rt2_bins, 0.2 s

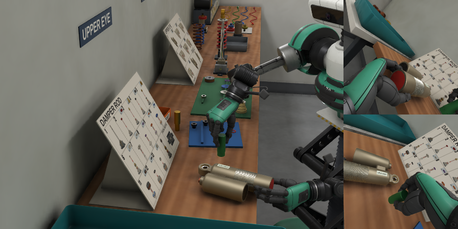R 572 54 95, 0 0 -100, 96 28 0, 11, tips 15 29 124, 16 65 126, 7 45 63, -10 42 56, -22 42 51. L 523 234 25, 69 -72 -4, -72 -69 -1, 49, tips 16 -12 125, 25 -76 125, 7 -74 126, -10 -43 56, -22 -42 51. Base. Camera 1161 1252 767, -30 -87 -40, -94 33 0

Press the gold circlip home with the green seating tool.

0 159 145 135 129 128 122 255 128 128 128 128 128 128 128 128 128 128 128 128 128 128 128 128 128 128 128 128 128 166 128 128 128 128 128 128 128 128 128 128 128 128 128 128 128 128 128 128
